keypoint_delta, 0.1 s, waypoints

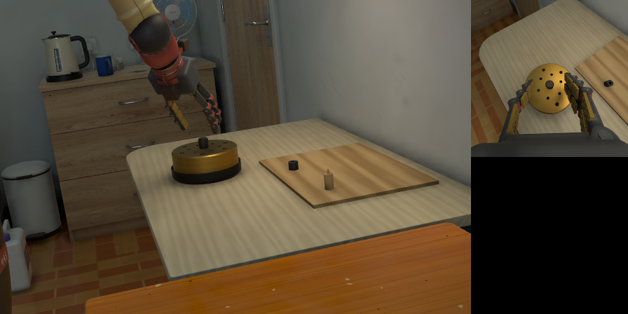R -117 287 1403, 21 79 58, 94 0 -34, 69. Camera 417, -3 26 96, 99 11 0

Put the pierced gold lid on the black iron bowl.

R489450469457499515540501485
